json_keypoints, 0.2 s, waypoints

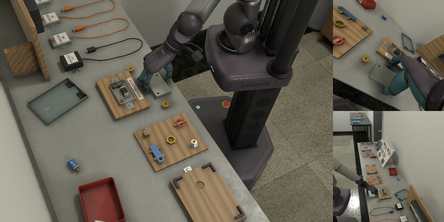R 367 147 20, 0 0 -100, 95 33 0, 65, tips 15 7 125, 24 87 125, 7 87 125, -10 40 65, -22 40 57. Base. Camera 526 983 1013, -14 -58 -80, -99 16 6
{"arm": {"points": [367.6, 147.3, 139.6, 327.3, 133.3, 19.7, 407.5, 161.0, 19.5], "thumb": [14.9, 6.9, 124.5], "index": [24.2, 86.6, 125.3], "middle": [6.5, 86.9, 125.2], "ring": [-9.7, 40.4, 64.8], "little": [-21.9, 40.2, 57.4]}, "base": [0.0, 0.0, 0.000]}

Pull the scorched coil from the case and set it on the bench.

{"arm": {"points": [367.3, 147.0, 153.2, 326.9, 132.9, 33.3, 407.1, 160.6, 33.1], "thumb": [15.1, 6.2, 124.5], "index": [24.2, 86.4, 125.3], "middle": [6.5, 86.7, 125.2], "ring": [-9.7, 40.4, 65.8], "little": [-21.8, 40.4, 57.5]}}
